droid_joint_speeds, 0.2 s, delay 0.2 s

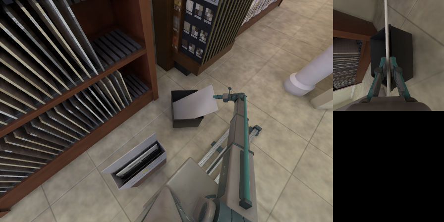R joints -16 63 280 271 58 -75 -44, 862 429 350, -23 79 -57, 49 -41 -77, 10. Torso joints 449. Base. Camera 0 218 1421, 33 35 -88, 73 -68 0

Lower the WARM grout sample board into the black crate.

[0.00, 0.00, 0.000, 0.000, 0.00, 0.00, 0.00, 0.67, 0.000, 0.000, 0.000, 0.00]
